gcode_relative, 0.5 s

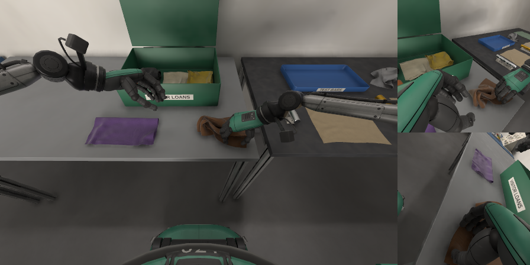R 436 -130 21, -1 2 -100, 16 99 2, 44, tips 15 18 124, 21 76 125, 4 77 125, -13 76 122, -27 79 109. L 468 119 182, -26 -66 -71, -93 37 0, 30, tips 15 -25 124, 21 -69 125, 4 -69 125, -13 -70 121, -28 -72 109. Base. Head 0 46. Camera 138 0 477, 59 0 -80, 0 -100 0

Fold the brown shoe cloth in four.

T1 G91 G1 X0.8 Y-2.8 Z-5.0 A0.0 B0.0 C0.0 S43.7
T2 G91 G1 X0.0 Y0.0 Z0.0 A0.0 B0.0 C0.0 S30.4
